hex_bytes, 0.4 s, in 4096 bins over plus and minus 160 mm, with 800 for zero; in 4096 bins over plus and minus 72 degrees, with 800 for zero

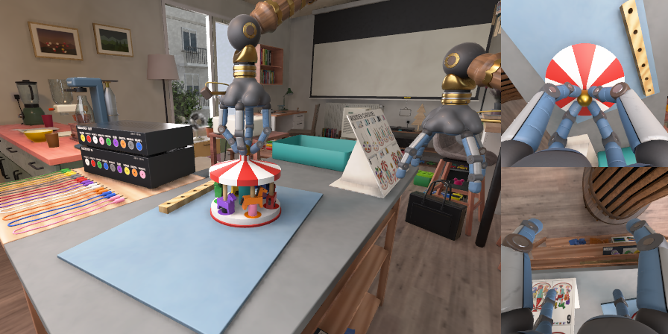R 517 216 682, 0 100 0, -100 0 -3, 195, tips 0 -110 179, 109 0 179, 0 109 179, -109 0 179. L -14 149 706, 0 100 0, -98 0 20, 25, tips 0 23 179, 23 1 179, 0 -21 179, -22 0 179. Base. Camera 346, 0 28 96, 100 0 0

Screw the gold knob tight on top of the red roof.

8008008008008008000008008008008008008008008008008008008008008047FF801803958F458007C87D97B17FC7CB80084D7CC8528017C8800800800
